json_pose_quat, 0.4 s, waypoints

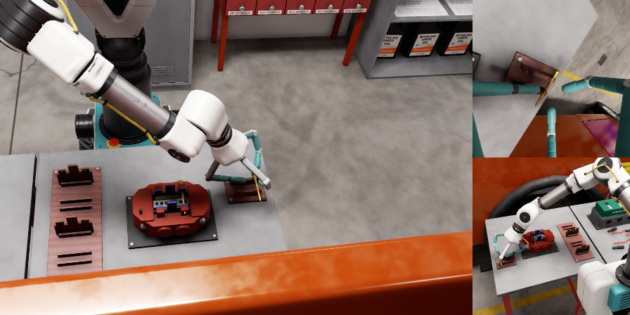R 517 312 37, -1 52 -85, -2 85 52, 41, tips 0 -28 167, 23 13 168, -23 14 167. Camera 1238 42 1027, -62 18 -77, 16 98 10
{"arm": {"position": [0.517, 0.312, 0.037], "rotation": [0.003, 0.010, -0.962, -0.271], "gripper": 0.041, "thumb": [0.000, -0.028, 0.167], "index": [0.023, 0.013, 0.168], "middle": [-0.023, 0.014, 0.167]}}

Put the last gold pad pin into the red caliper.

{"arm": {"position": [0.517, 0.315, 0.033], "rotation": [0.001, 0.009, -0.962, -0.272], "gripper": 0.042, "thumb": [0.000, -0.027, 0.167], "middle": [-0.024, 0.014, 0.167]}}
